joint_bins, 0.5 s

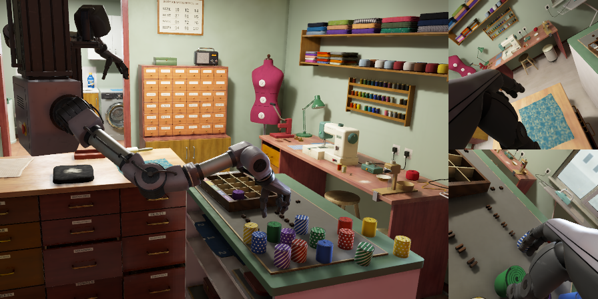R joints 33 50 70 54 -74 -17, 557 -632 1010, 0 0 -100, 100 3 0, 58, tips 15 10 124, 24 84 125, 5 83 125, -11 40 66, -27 38 59. L joints 18 138 119 125 -51 25, 416 414 1378, 0 0 -100, -100 0 0, 96, tips 15 12 123, 26 -105 124, 5 -106 125, -16 -106 122, -40 -102 103. Torso joints 803. Base. Camera -344 -1608 1545, 56 79 -24, 82 -57 3

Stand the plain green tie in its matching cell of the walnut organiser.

128 130 120 130 133 126 155 128 128 128 128 128 128 128 128 128 128 128 128 128 128 128 128 128 128 128 128 128 255 128 128 128 128 128 128 128 128 128 128 128 128 128 128 128 128 128 128 128
